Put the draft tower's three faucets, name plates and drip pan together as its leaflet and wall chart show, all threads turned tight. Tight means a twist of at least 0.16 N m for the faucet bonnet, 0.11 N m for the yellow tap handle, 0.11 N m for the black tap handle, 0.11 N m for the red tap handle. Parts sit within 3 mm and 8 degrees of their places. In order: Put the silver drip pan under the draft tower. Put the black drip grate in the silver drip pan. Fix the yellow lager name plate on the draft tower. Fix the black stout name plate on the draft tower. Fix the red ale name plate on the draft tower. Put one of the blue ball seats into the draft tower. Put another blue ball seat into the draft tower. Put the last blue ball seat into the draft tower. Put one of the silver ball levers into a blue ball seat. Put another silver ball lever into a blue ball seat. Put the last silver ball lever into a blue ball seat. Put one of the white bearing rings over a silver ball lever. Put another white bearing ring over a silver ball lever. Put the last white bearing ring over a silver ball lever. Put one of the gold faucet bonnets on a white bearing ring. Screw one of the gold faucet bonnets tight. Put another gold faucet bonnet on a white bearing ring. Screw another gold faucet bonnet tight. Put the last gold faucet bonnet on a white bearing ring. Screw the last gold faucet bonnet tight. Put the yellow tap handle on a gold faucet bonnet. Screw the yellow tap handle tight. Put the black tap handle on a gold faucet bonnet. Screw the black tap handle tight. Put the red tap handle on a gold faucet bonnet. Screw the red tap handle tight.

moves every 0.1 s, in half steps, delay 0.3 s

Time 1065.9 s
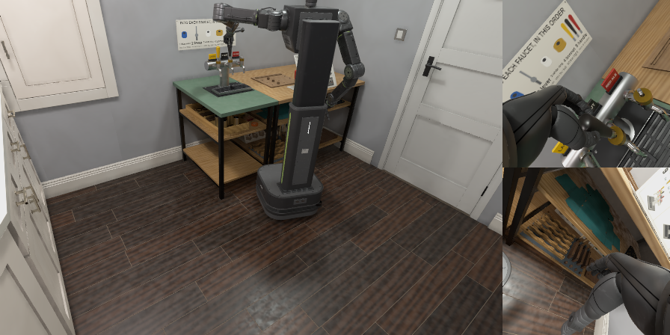C533 R656715763520598498461510592081t513490603i518589604m503590605r489590602l476588586e669611699 L473610819500600500533501406025t513480605i520444605m505442605r492466555l482467550e465546725

L503500496497576499500t502475490l501500498
L501498497500578500500t502474490i498514495m499515494r500500498l500500498
L500498500503554501500t500475490m499514495r500500498
Lt497474490r500500498l500500498
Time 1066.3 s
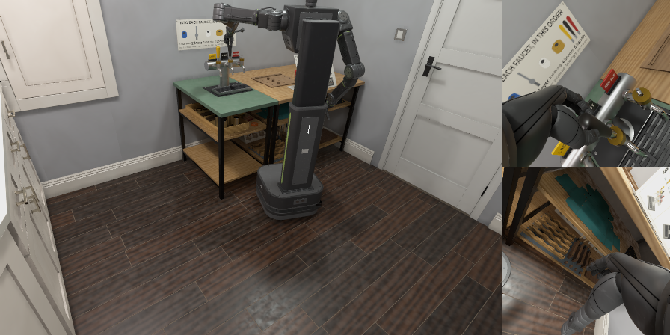C533 R657715763520598498461510592081t513490603i518589604m503590605r489590602l476588586e669611699 L473610819500600500527500404021t514477604i520444605m505442605r492466553l482467548e465546725

Li499514496m501511496r500500498
hold
Lt494474490r500500498l500499498
hold
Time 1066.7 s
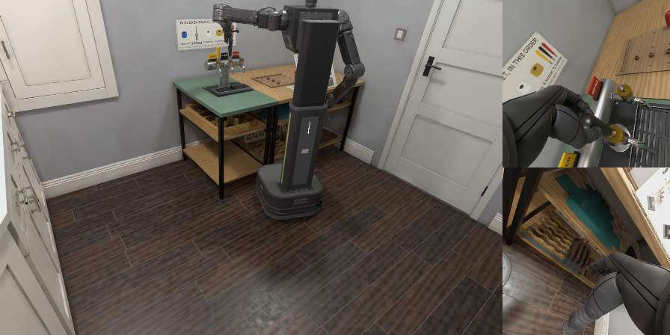C533 R656715763520598498461510592081t513490603i518589604m503590605r489590602l476588586e669611699 L473610819500600500493500400020t518477604i519444605m504445604r492466551l482467546e464547724

L502498499500508500500
L502500499500542500500t493473489r500499499l500499499
L502500499498578501500
L502498499500578500500
